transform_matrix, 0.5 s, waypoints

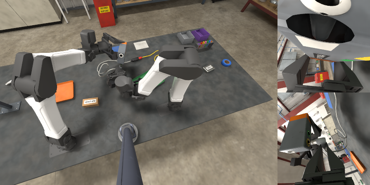R 343 -52 929, 97 24 -7, -14 27 -95, 13. L 453 -118 973, 34 -89 -29, -16 26 -95, 70. Camera -99 -22 1427, 45 -16 -88, -34 -94 0
right matrix: 0.208 -0.137 0.968 0.343 -0.932 0.273 0.239 -0.052 -0.297 -0.952 -0.071 0.929; gripper: 0.013
left matrix: -0.929 -0.156 0.336 0.453 -0.366 0.256 -0.895 -0.118 0.053 -0.954 -0.294 0.973; gripper: 0.070

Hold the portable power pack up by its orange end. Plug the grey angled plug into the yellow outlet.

right matrix: 0.207 -0.131 0.970 0.346 -0.932 0.276 0.236 -0.054 -0.299 -0.952 -0.065 0.933; gripper: 0.003
left matrix: -0.929 -0.156 0.336 0.453 -0.367 0.256 -0.894 -0.118 0.054 -0.954 -0.295 0.972; gripper: 0.060
